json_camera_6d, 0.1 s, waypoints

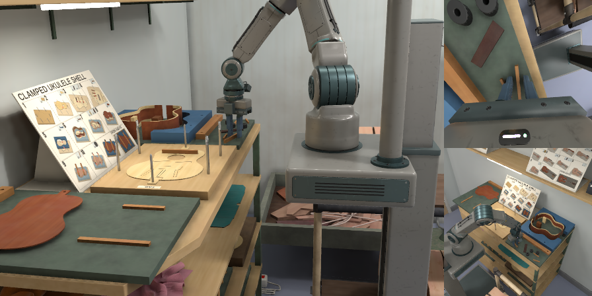R 44 -49 1701, 4 96 28, 88 10 -46, 23. Base. Camera 1346, -4 -96 -28
{"arm": {"position": [0.044, -0.049, 1.701], "rotation": [0.472, -0.265, 0.841, 0.881, 0.101, -0.463], "gripper": 0.023}, "base": [0.000, 0.000, 0.000]}

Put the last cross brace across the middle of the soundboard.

{"arm": {"position": [0.044, -0.049, 1.700], "rotation": [0.480, -0.264, 0.837, 0.877, 0.103, -0.470], "gripper": 0.000}, "base": [0.001, 0.000, -0.001]}
